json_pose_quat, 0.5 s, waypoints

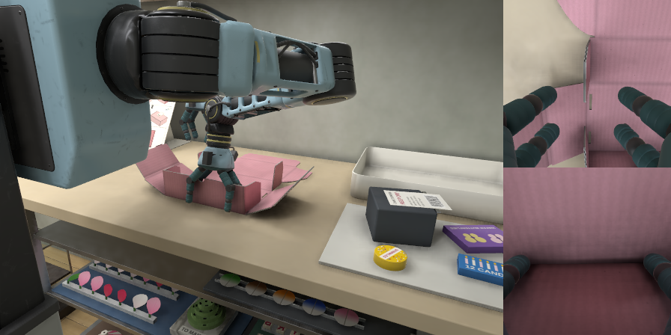R 369 -80 871, -26 0 -97, -2 -100 1, 94, tips 18 -55 130, 19 55 131, -19 55 130, -19 -55 131. L 558 73 975, -5 0 -100, -2 -100 0, 50, tips 19 33 131, 19 -33 131, -19 -33 131, -19 33 131. Base. Camera -280 -494 1223, 85 40 -33, 43 -90 1
{"right": {"position": [0.369, -0.080, 0.871], "rotation": [0.001, 0.992, -0.011, -0.130], "gripper": 0.094, "thumb": [0.018, -0.055, 0.130], "index": [0.019, 0.055, 0.131], "middle": [-0.019, 0.055, 0.130], "ring": [-0.019, -0.055, 0.131]}, "left": {"position": [0.558, 0.073, 0.975], "rotation": [0.001, -1.000, 0.011, 0.023], "gripper": 0.050, "thumb": [0.019, 0.033, 0.131], "index": [0.019, -0.033, 0.131], "middle": [-0.019, -0.033, 0.131], "ring": [-0.019, 0.033, 0.131]}, "base": [0.000, 0.000, 0.000]}

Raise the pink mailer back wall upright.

{"right": {"position": [0.368, -0.081, 0.865], "rotation": [-0.002, 0.991, -0.010, -0.132], "thumb": [0.019, -0.055, 0.131], "index": [0.019, 0.054, 0.132], "middle": [-0.019, 0.055, 0.131]}, "left": {"position": [0.570, 0.073, 0.974], "rotation": [0.002, -1.000, 0.011, 0.019], "middle": [-0.019, -0.034, 0.131], "ring": [-0.019, 0.034, 0.131]}}
